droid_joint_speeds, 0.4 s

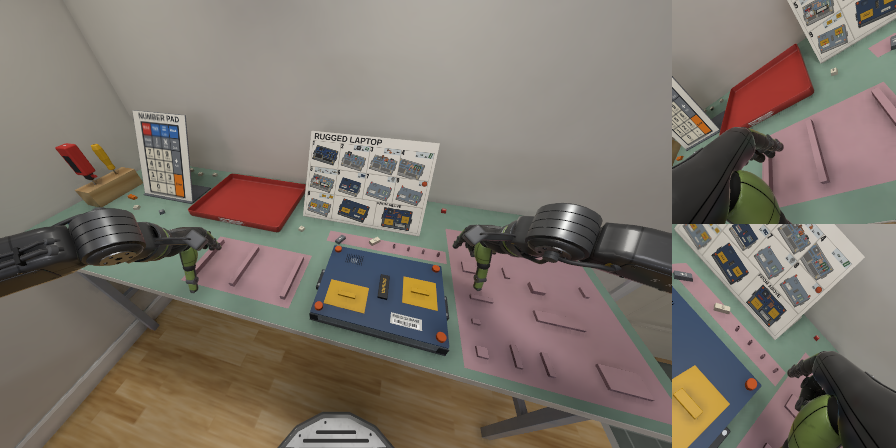R joints 111 77 -113 128 -118 65 -121, 428 -301 910, -2 -1 -100, 100 -2 -2, 72, tips 16 -12 123, 16 106 124, 7 43 74, -10 40 66, -21 39 60. L joints 113 78 -117 129 60 -63 59, 426 303 905, -1 1 -100, -100 -1 1, 96, tips 15 12 123, 21 -106 124, 4 -107 126, -12 -107 121, -28 -104 102. Torso joints 349. Base. Head 0 42. Camera 105 0 1325, 74 0 -67, 0 -100 0

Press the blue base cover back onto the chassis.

done
